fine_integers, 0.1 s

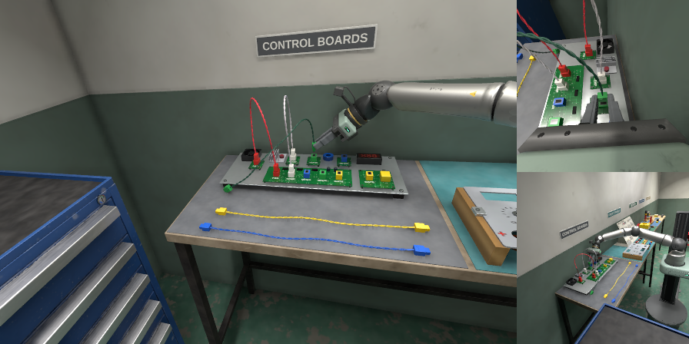R 431 -618 85, 76 0 -65, 0 -100 0, 17. Base. Camera 384 162 438, 27 -83 -49, -96 -25 -10
43067,-61782,8505,-28526,-26,-13157,1679,0,0,0

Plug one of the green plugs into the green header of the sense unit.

43061,-61784,7897,-28448,-7,-13264,0,-5,0,0
